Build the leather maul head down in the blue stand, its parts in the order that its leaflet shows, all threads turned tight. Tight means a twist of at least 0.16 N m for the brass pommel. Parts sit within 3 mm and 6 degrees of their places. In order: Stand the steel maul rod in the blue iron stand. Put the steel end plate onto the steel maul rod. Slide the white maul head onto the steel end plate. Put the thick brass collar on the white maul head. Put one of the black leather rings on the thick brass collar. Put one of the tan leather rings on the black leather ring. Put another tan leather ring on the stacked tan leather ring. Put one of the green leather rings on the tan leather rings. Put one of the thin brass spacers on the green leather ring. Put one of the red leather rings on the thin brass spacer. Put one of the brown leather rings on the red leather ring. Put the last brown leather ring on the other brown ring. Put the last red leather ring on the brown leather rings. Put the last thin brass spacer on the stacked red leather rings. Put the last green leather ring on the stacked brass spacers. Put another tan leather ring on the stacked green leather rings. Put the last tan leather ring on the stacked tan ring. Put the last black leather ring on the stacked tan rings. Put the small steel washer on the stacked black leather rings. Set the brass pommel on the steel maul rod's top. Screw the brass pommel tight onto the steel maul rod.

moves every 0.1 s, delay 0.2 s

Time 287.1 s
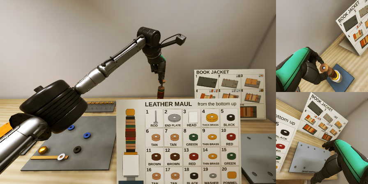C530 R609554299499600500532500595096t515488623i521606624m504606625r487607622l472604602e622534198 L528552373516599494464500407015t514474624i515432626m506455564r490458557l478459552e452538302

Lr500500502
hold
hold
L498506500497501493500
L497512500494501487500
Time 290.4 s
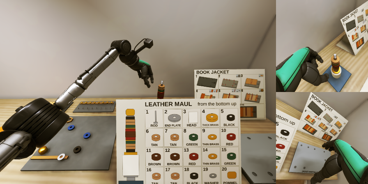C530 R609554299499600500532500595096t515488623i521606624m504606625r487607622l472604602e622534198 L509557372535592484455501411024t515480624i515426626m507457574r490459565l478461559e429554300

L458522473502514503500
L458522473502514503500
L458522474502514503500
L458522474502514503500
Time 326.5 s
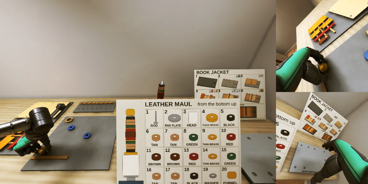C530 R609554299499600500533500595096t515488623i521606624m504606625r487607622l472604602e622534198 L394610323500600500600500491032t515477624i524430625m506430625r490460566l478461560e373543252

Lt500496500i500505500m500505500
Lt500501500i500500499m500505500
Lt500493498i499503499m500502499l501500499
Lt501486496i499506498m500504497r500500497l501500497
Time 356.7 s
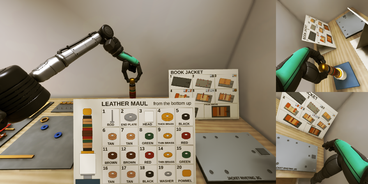C530 R609554299499600500533500595096t515488623i521606624m504606625r487607622l472604602e622534198 L492552374500600500402500478022t516471624i524435625m506434625r490457556l478458551e432529301

L499501501500479500500t500501500i500499500m500499500
L499501500500460501500t500501500i500498500m500498500
L499500500501451500500
L500499499501450500500
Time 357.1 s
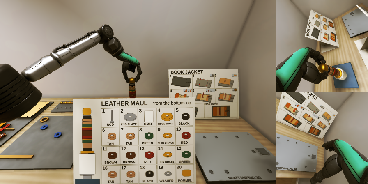C530 R609554299499600500533500595096t515488623i521606624m504606625r487607622l472604602e622534198 L491552374499600500409499459025t515474624i524434625m506432625r490457556l478458551e427528300

L501498499501449500500e495479493
L501499500501449500500
L501499500501449499500
L500500500501449499500e529481502
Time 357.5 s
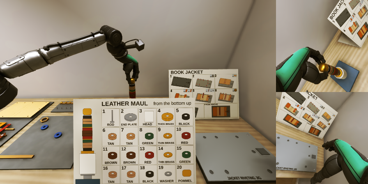C530 R609554300499600500532500595096t515488623i521606624m504606625r487607622l472604602e622534198 L491552374499600500469500405027t515474624i524432625m506431625r490457556l478458551e420521296

L500498501500449500500
L500498500500449501500
L501498499500449501500
L501499499500453500500
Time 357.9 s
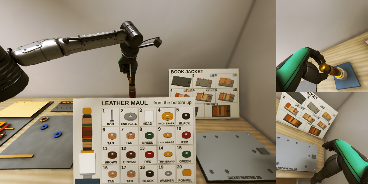C530 R609553299500600500533500595096t515488623i521606624m504606625r487607622l472604602e622534198 L491551374500600500541500409027t515474624i524432625m506431625r490457556l478458551e435514297

L501500498500470500500
L500501499500488500500t501499499
L499501499
L500500499499500500500
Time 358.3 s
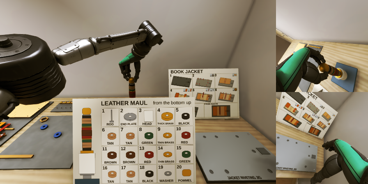C530 R609554299499600500532500595096t515488623i521606624m504606625r487607622l472604602e622534198 L491551374500600501577501436027t516474624i524432625m506431625r490457556l478458551e449516298

Li500501500
hold
L500500500t500500501
hold
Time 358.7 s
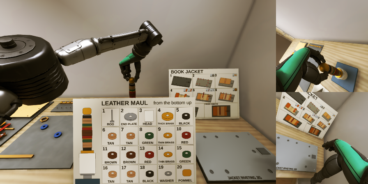C530 R609553299499600500532500595096t515488623i521606624m504606625r487607622l472604602e622534198 L492551373500600500577500436027t516474623i524432625m506431625r490457556l478458551e450516298

Lt499500500i500499500m501502500r500503511l501503509
L500500500t499496500m501504500
L501500501m500504500
L501500501500501500500t499500500m500501500
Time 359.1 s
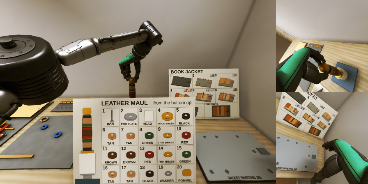C530 R609553299499600500532500595096t515488623i521606624m504606625r487607622l472604602e622534198 L491551374500600500577500436026t516474624i524432625m507433625r490460564l479461558e450516298

Lt500494498i499503499m500503498r500500499l500500499
L500500500500501500500t501487496i499506499m500506497r500500497l500500497
L500500500500504500500t501484495i499507498m500508497l501500497e495496499
L500500500500521500500t501485496r500500497l501499497e472494499
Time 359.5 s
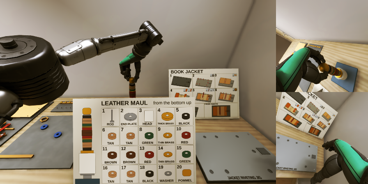C530 R609553299499600500532500595096t515488623i521606624m504606625r487607622l472604602e622534198 L492551374500600500576500435024t516472624i523433625m506433625r490460565l479461558e451516298

L499500500500539500500t500491498i500504499m500506498r500500497
L498500500500548500500t500490497i500505499r500500497l500500498e446499497
L499500500499550499500t500488497m499507498r500500497l500500498
L500500500499551499500t500486496i499506499r500500497l500500498
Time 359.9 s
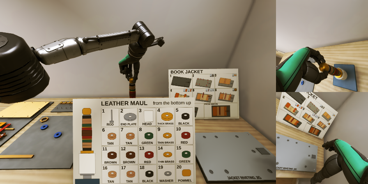C530 R609554299499600500532500595096t515488623i521606624m504606625r487607622l472604602e622534198 L492551374499600500547500412023t516472624i524433625m507433625r490460562l479460555e440515298

L501501500500551500500t500485496i499507499m500508498l500499498
L501501500500551500500r500499498l500499498e474516498
L500501500499551499500
L499501500499550499500
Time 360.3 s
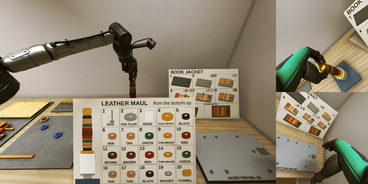C530 R609554299499600500532500595096t515488623i521606624m504606625r487607622l472604602e622534198 L492551374499600500475500403023t516471624i524433625m506434625r490460558l479460553e423519297

L499501501499550499500r499499499l500499499
L500501501499551500500
L501502500499548500500
L501502499500530499500r500499499
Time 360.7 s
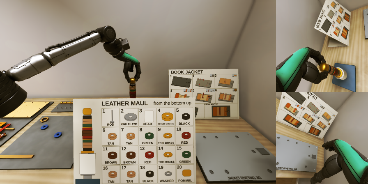C530 R609554299500600500533500595096t515488623i521606624m504606625r487607622l472604602e622534198 L492551374499600500412499453023t516472624i524433625m507434625r490459557l478459551e425528299

L501501499500512499500
L499501499
L499501499500500501500
hold
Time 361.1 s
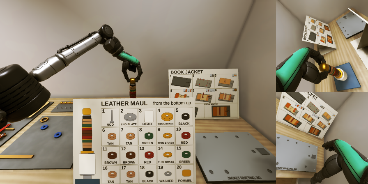C530 R609554299499600500533500595096t515488623i521606624m504606625r487607622l472604602e622534198 L492551374501600500402501479023t516472624i524433625m507434625r490458556l478458551e432529301

hold
Lt500488497i499505499m500506498
L500501501500496501500t500496499i500502499m500502499
L499501501500479501500t500501500i500499500m500499500e477497495
L499501501500462501500t500501500i500498500m500499500
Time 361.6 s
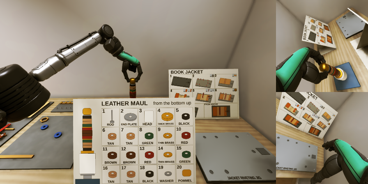C530 R609554299499600500532500595096t515488623i521606624m504606625r487607622l472604602e622534198 L492551374500600500402500478023t516472624i524433625m507434625r490458556l478458551e431529301

L499501499501453500500t501501500m500498500
L500499499501450500500m500499500
L501498499501449499500e493479493
L501498500501449499500
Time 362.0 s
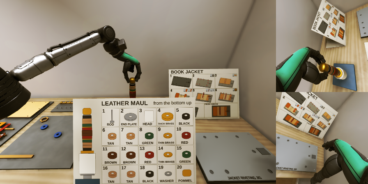C530 R609554299499600500532500595096t515488623i521606624m504606625r487607622l472604602e622534198 L492552374499600500422499437027t515474624i524432625m507432625r490458556l478458551e421526298

L501499500501449500500
L501500500500449500500e530481502
L500499501500449500500
L500498501500449501500
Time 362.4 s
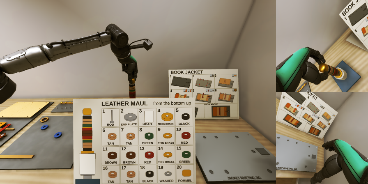C530 R609554299499600500533500595096t515488623i521606624m504606625r487607622l472604602e622534198 L492552374500600500485500401028t516474624i524431625m507432625r490458556l478458551e422519296

L501499499500449501500
L501499499500451501500
L500500499500467500500
L500500498
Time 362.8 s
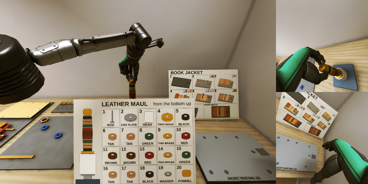C529 R609554300500600500533500595096t515488623i521606624m504606625r487607622l472604602e622534198 L492552375500600500555500417028t516474624i524431625m507432625r490458556l478458551e440515298

hold
hold
hold
hold
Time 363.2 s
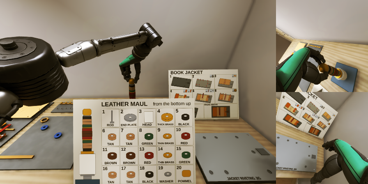C530 R609554300499600500533500595096t515488623i521606624m504606625r487607622l472604602e622534198 L492552374500600501577500436028t516474624i524431625m507432625r490458556l478458551e450516298

L501500500t499496500i500504500m500505500r500502510l501502509
hold
Lt499501500i500504500m500499500
L500500500t500497499i499500500m500502499
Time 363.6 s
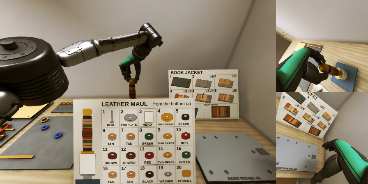C530 R609554300499600500533500595096t515488623i521606624m504606625r487607622l472604602e622534198 L492552374500600500577500436025t516473624i524433625m507433626r490460562l479460556e450516298

L500500500500501500500t500490498i499502499m499505498r500500498l500500499
L500500500500504500500t501487497i499504499m499507498r500500497l500500497e496495499
L500500500500521500500i500505499r500500497
L500500500500539500500m500507498r500500497l501500497
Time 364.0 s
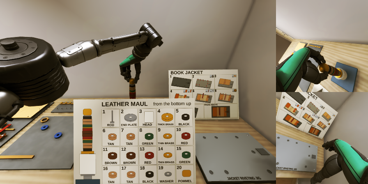C530 R609554300499600500533500595096t515488623i521606624m504606625r487607622l472604602e622534198 L492552374500600500576500435024t515473624i523434625m506433625r490460566l479461560e450516298

L498500500499548500500t500489497i499506498r500500497
L498501500499550500500t500487496i499507498m500507497r500500497l501499498e451506496
L500501500500551500500t500485496i499507498m500508497r500500497l500500498
L501501500500551499500t500484495l500500498
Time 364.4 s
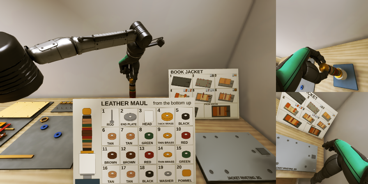C530 R609554299499600500532500595096t515488623i521606624m504606625r487607622l472604602e622534198 L492552374499600500530500405023t516472624i523434625m506434625r490460561l479460555e430515297

L500501500499550499500i499507498r500499497l500500498e474517497
L499501501499550499500l500499498
L499501501499550499500
L499501501499550499500
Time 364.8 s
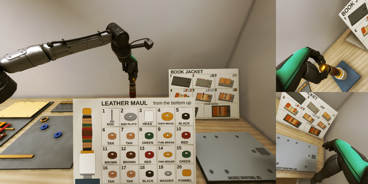C530 R609554299499600500532500595096t515488623i521606624m504606625r487607622l472604602e622534198 L492551374499600500467500406022t516472624i524434625m506434625r490460558l479460553e420520296

L500501500500551500500t499484495r500499499l500499499
L501501500500548500500
L501501499500531499500
L501501499r499498499
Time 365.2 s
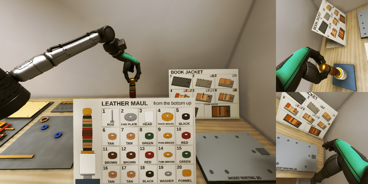C530 R609554299500600500533500595096t515488623i521606624m504606625r487607622l472604602e622534198 L492552374500600500408500460022t516472624i524435625m506434625r490459557l478459551e429528300

hold
hold
Lt500492498i500504499m500504499r500501500
L500501501500496501500t501500500i500500501m500501500
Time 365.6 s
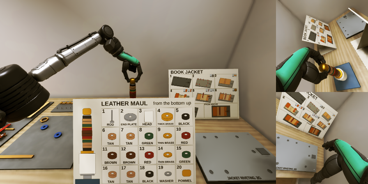C530 R609554299499600500533500595096t515488623i521606624m504606625r487607622l472604602e622534198 L492552374501600500403501477022t515471624i524435625m506434625r490457556l478458551e431529301

L500501501500480501500t500501500i500499500m500499500e478496495
L499501500500462501500t500501500i500498500m500498500
L498500499501453500500
L500498499501451500500
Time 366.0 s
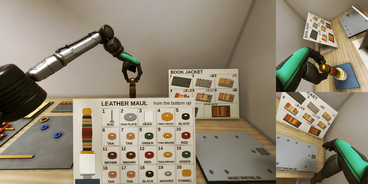C530 R609554299499600500533500595096t515488623i521606624m504606625r487607622l472604602e622534198 L492552374499600500406499466025t515474624i524434625m506434625r490458556l478458551e428528300

L501499500501450500500e495480494
L502499500501449500500
L501498500501449500500e519478499
L500499500501449500500
